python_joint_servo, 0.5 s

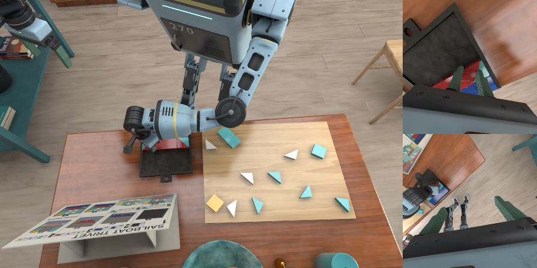R joints 137 54 -88 101 109 -107 51, 461 -294 408, 0 0 -100, 0 -100 0, 110. L joints 83 1 -80 73 58 -90 52, 481 -43 35, 0 1 -100, -29 -96 -1, 30. Torso joints 440. Camera 748 328 918, -40 -20 -89, -41 91 -2
right.servo_j([2.386, 0.934, -1.542, 1.770, 1.897, -1.871, 0.889])
right.gripper.move(0.110)
left.servo_j([1.443, 0.023, -1.389, 1.267, 1.013, -1.570, 0.904])
left.gripper.move(0.030)
torso.move(0.440)

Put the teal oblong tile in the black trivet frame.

left.gripper.move(0.059)
